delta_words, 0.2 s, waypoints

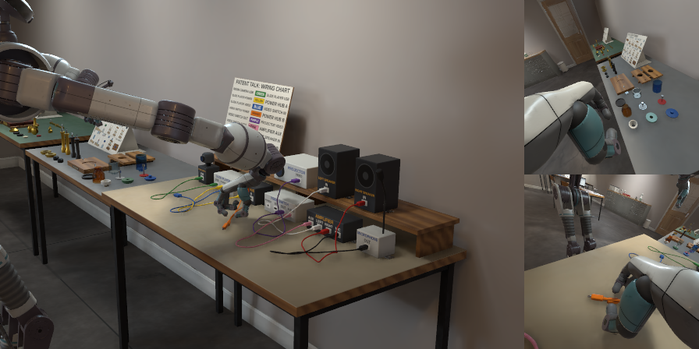R -107 739 2183, -11 97 -22, -89 1 46, 14, tips 24 34 133, 26 83 135, 9 54 93. L -729 534 2825, 20 97 14, 59 0 -81, 11, tips 24 -36 133, 26 -80 135, 8 -54 93. Base. Camera 1571, 0 26 97, 100 0 0

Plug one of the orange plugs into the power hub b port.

R left 4 down 3 near 4 ccw 1 open 1t500500500i500501500m500499500 L right 0t500500500i500500501m500500500 B500500500
